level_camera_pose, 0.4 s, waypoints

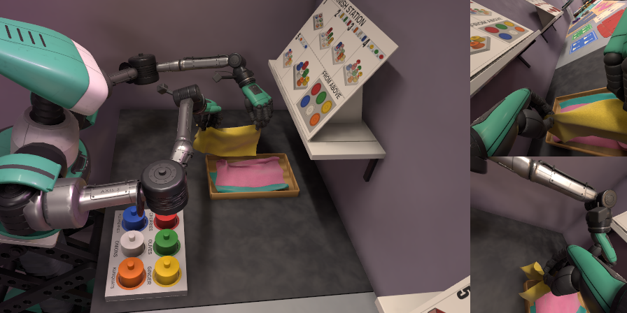R -34 743 1044, 4 99 10, 47 -11 88, 0, tips 15 46 121, 20 59 125, 4 62 125, -13 56 122, -28 58 109. L 144 740 1070, 16 97 -18, -60 24 76, 0, tips 15 -45 122, 21 -56 126, 4 -56 124, -13 -52 122, -27 -54 109. Base. Camera 1694, 6 64 77, 100 -10 0
R491686511504599510547489588000t500500500i500500500m500500500r500500500l500500500 L536685518516597482440524576000t500500500i500500500m500500500r500500500l500500500 B500500500

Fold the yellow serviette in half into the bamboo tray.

Rt502510496i500489496m500495498r500501500 Lt503486494i500513495m501503498r500499500 B511500500
